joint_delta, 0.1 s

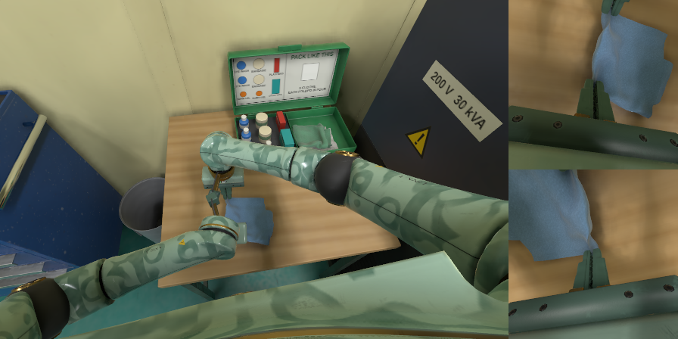R joints 53 -2 -76 51 80 -93 -92, 448 2 48, -7 0 -100, 13 99 -1, 2. L joints 31 17 -81 101 39 -98 103, 333 18 49, 38 -5 -93, -13 -99 0, 3. Torso joints 442. Base. Head -11 56. Camera 105 -14 687, 55 -11 -83, -20 -98 0

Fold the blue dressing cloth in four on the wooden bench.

R497475499454486526476501 L498509495490487527491502 B500500500 E500500
